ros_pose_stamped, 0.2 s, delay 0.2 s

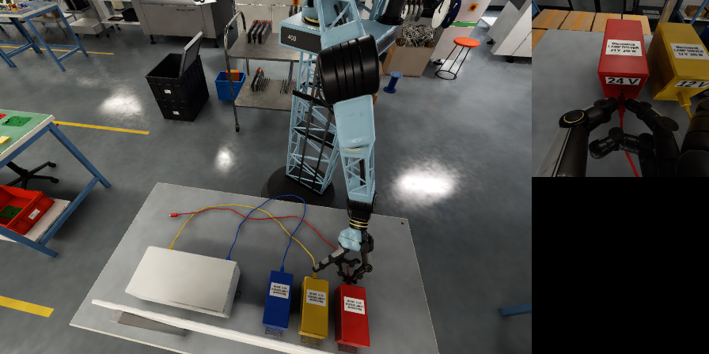R 594 528 864, 67 34 -66, 46 -89 0, 9, tips 0 -15 177, 30 127 155, 0 17 179, -30 -25 119. Base. Camera 947 441 1712, -48 -40 -78, -62 78 -2
pose: {position: {x: 0.5940, y: 0.5283, z: 0.8643}, orientation: {x: -0.885, y: -0.217, z: -0.401, w: 0.096}}
gripper: {position: 0.0091}
thumb: {thumb_x: 0.0000, thumb_y: -0.0150, thumb_z: 0.1769}
index: {index_x: 0.0303, index_y: 0.1269, index_z: 0.1550}
middle: {middle_x: 0.0000, middle_y: 0.0174, middle_z: 0.1785}
ring: {ring_x: -0.0303, ring_y: -0.0253, ring_z: 0.1188}
base: {forward: 0.0000, left: 0.0000, turn_left: 0.000}

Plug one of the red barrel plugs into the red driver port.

pose: {position: {x: 0.6035, y: 0.5337, z: 0.8648}, orientation: {x: -0.884, y: -0.218, z: -0.401, w: 0.097}}
gripper: {position: 0.0000}
thumb: {thumb_x: 0.0000, thumb_y: -0.0087, thumb_z: 0.1748}
index: {index_x: 0.0303, index_y: 0.1275, index_z: 0.1543}
middle: {middle_x: 0.0000, middle_y: 0.0081, middle_z: 0.1752}
ring: {ring_x: -0.0303, ring_y: -0.0250, ring_z: 0.1185}
base: {forward: 0.0002, left: 0.0000, turn_left: 0.000}
